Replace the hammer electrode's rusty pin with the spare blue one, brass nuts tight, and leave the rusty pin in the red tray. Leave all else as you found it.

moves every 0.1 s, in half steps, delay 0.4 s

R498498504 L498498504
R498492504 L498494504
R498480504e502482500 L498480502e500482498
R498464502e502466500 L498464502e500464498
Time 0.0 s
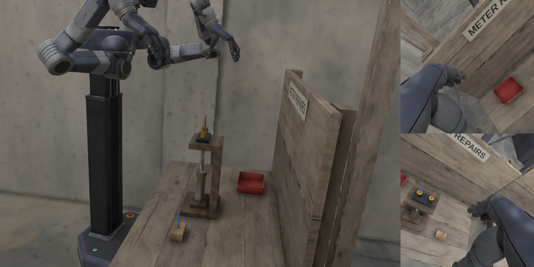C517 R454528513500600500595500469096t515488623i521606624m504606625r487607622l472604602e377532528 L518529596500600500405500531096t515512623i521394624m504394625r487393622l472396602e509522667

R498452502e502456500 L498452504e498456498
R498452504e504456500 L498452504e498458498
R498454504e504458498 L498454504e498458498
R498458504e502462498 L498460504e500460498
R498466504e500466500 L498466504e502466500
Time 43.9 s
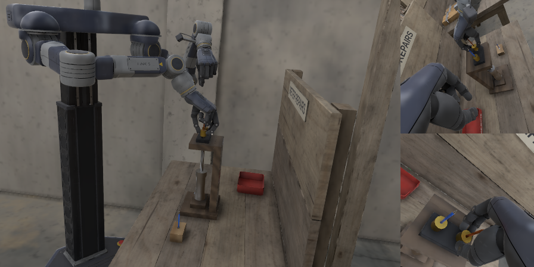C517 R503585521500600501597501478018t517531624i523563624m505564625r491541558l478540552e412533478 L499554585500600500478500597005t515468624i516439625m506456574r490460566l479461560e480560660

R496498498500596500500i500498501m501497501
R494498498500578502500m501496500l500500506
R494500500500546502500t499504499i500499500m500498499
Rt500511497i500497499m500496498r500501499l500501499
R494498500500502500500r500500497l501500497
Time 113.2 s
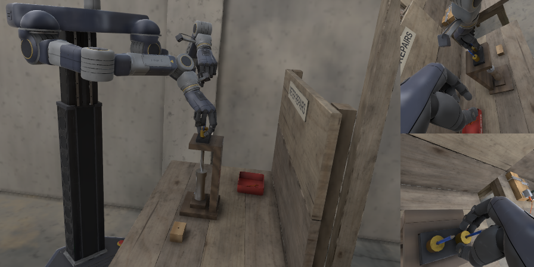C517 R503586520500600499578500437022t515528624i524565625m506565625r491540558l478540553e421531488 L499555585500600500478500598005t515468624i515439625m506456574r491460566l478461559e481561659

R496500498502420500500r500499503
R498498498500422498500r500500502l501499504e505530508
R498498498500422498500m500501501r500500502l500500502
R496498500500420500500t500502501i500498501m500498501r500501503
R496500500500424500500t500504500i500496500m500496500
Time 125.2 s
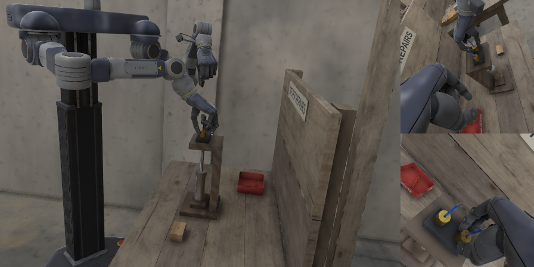C517 R503586520500600500600500500014t513532624i524560625m506560625r490540560l479540554e410534477 L499555585500600500478500598005t515468624i515439625m506456574r491460566l478461559e481561659

R500498500498608500500t503512497i499494498m500495498r500501499l500501499e564498600
R498498500500596500500t501505499i500499500m500499500l501500500
R498498500500576500500t501500500i500501500m500501500r500499501l500499501
R498498500500544502500t501499500i500503500m500502500
R496498500t501498500i500504500m500503500
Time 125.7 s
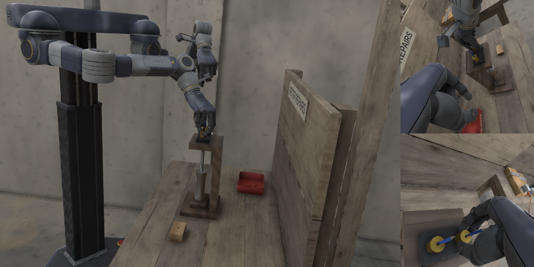C517 R503586520500600501559500420014t514531624i524560625m506560625r490541557l478541552e424533493 L499554585500600500478500598005t515468624i515439625m506456574r491460566l478461559e480561659

Ri500503500
hold
Ri500501500m500501500r500500501l501500501
R496498502500496500500t501500500i500501500m500501500r500500502l500500503
R496500502500470500500i500501500m500502500r500501504l501499503
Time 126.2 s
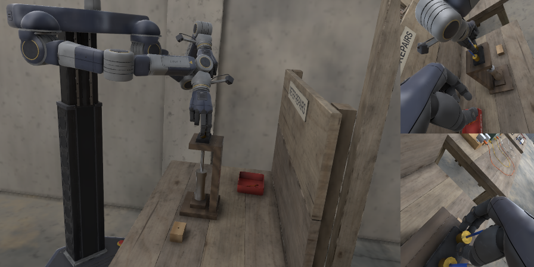C517 R504586520500600500507500400019t514529624i524563625m506563625r490541557l478541552e432533509 L499555585500600500478500598005t515468624i515439625m506456574r491460566l478461559e481561659

R496500500500442500500r500500504e474494440
R496498498500416500500l500500502
R496498498500400500500r500500502l500500502e446496409
R494500500500394500500r500500502
R494498500500392500500r500500502l500500502e437502422
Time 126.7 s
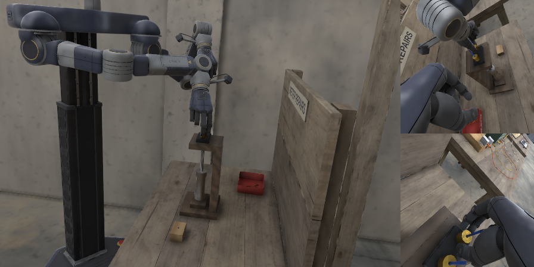C517 R504586521500600500517500401022t514528624i524565625m506565625r490541560l478540555e431533506 L499555585500600500478500598005t515468624i515439625m506456574r491460566l478461559e481561659

R496498502502398500500r500500502
R496498500502406498500r500500502e451506453
R496498500502412498500l501500501
R498498498502418498500
R498498498500422500500t500502500i500498500m500498500l501499501e488526495
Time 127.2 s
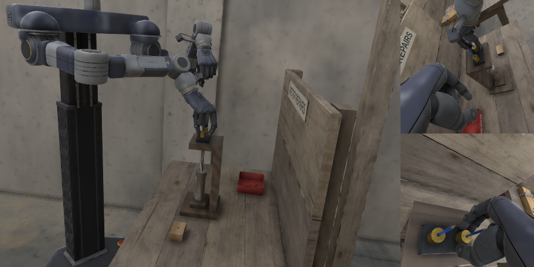C517 R503586521499600499589500454022t515528624i524565625m506566625r490541564l478540557e417532484 L499555585500600500478500598005t515468624i515439625m506456574r491460566l478461559e481561659

R498498498500426500500t500504500i500496500m500495500
R498498500500432498500i500496500
R496500500500476498500t500504500i500496500m500495500
R496500500500534500500t501505499i500499500m500498499e493480490
R496500500500566500500t502513496i499496498m500495497r500500497l500500498e493470488
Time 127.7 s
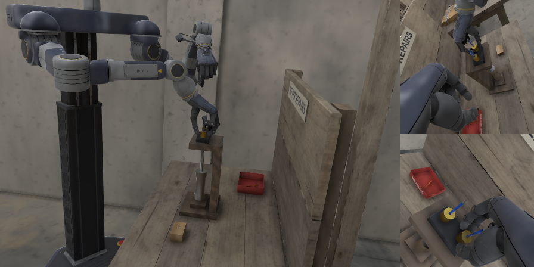C517 R503586521500600500594500533022t515529624i524565625m506566625r490541566l479539559e409537476 L499555585500600500478500598005t515468624i515439625m506456574r491460566l478461559e481561659

R496498502500574500500t503520493i498492497m500492496
R498498502500578500500t502517494r500500497l501500497
R500498502500584500500t502517494m500491496r500500497l501501497
R500496502500590500500i499491497
R500498500500596500500r500500497l500500498
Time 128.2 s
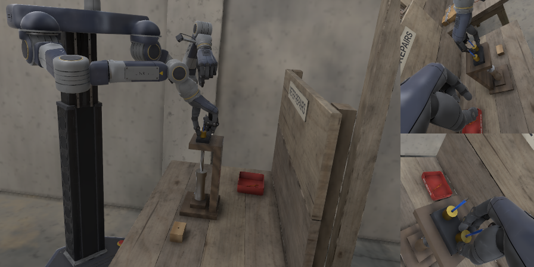C517 R503586520500600500594500535014t515532624i524561625m506562625r490541565l479539559e408536476 L499555585500600500478500598005t515468624i515439625m506456574r491460566l478461559e481561659

R500498500500604498500r500500497l500500498e562494568
R500496500500608498500
R500496498500610500500i498493497r500501497l500501498e564496594
R498496498500600502500
R498496498500584502500t504518494l500501498
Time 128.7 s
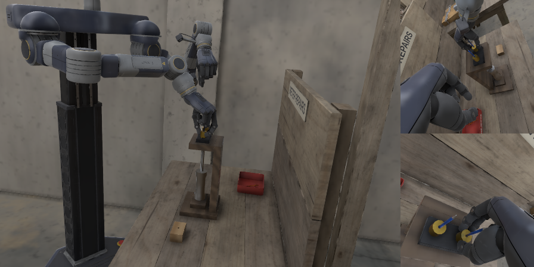C517 R503586521500600500590500456013t514533624i524560625m506561625r490541561l479540555e417531483 L499555585500600500478500598005t515468624i515439625m506456574r491460566l478461559e481561659

R496496500500556500500r499501499
R496496500500524500500
R496496498500506500500
hold
Ri499493498m500492497r500501499l500501500
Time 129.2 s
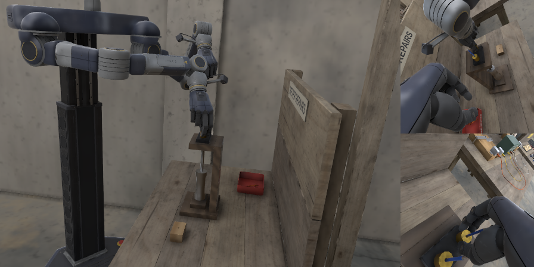C517 R504586520500600500518500402013t513533624i523560624m506561625r491541557l479541552e431532506 L499555585500600500478500598005t515468624i515439625m506456574r491460566l478461559e481561659

Rt503511496i499496499m500495498
Rt501505498i499498499m500498499
Rt500499500i500500499m500500499r500499500l500499500
Rt500499500i500501500m500501500
Rt500498500i500502500m500502500
Ri500502500m500502500
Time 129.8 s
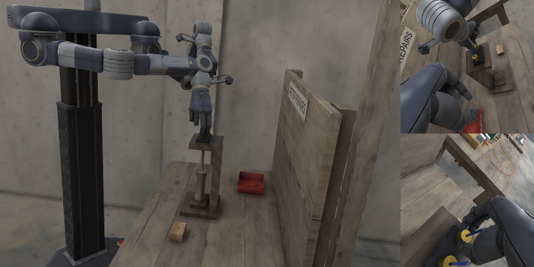C517 R503586520500600500508500400013t515533624i524561625m506562625r490543556l478542551e432532509 L499555585500600500478500598005t515468624i515439625m506456574r491460566l478461559e481561659

hold
R496500500500488500500i500499500
R496500502500466500500i500499500
R496500500500446500500t500499500i500500501r500500502l501500501e477494447
R496498500500434500500i500501500
R496498500500426500500i500501500m500501500r500499502l500500502e462494432
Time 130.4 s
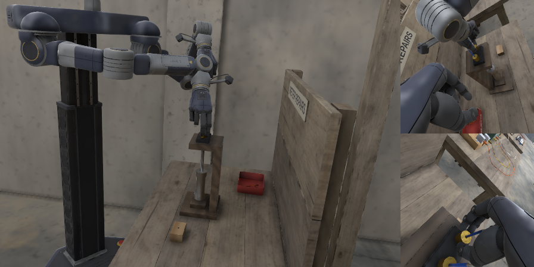C517 R503586520500600500508500400019t514529624i524563624m506564625r490542556l478541551e432532509 L499555585500600500478500598005t515468624i515439625m506456574r491460566l478461559e481561659

R494500500500424500500t501499501i500501501m500500501r500499504l501498504
R496498500500432500500t501504501i500498501m500496501r500499508l501498507
R498498500500442500500i500497500e465498456
R496498500502474500500t500506500i500495500m500495500
R496498500502518500500t500505498i500498499m500498498
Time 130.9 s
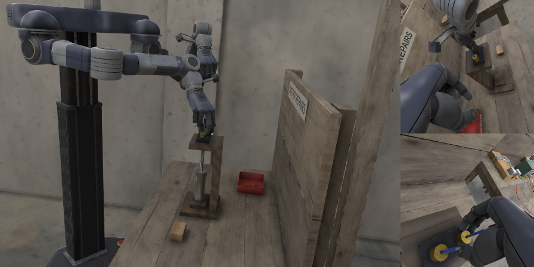C517 R503586521500600500556500417020t514529624i524563624m506565625r490541558l478541552e426531495 L499555585500600500478500598005t515468624i515439625m506456574r491460566l478461559e480561659

R498500502500550500500t501512496i499496498m500495497r500500498l500501498
R500500502500568500500t501515494i499494497m500493496r500500497l501500497e542500557
R500498500500576498500t502514495l501500497
R498496498500578498500t503515495i499493498m499492497r500500497l501501497
R498496498500570500500t505517494i498493498m499491496r500500497l501500498
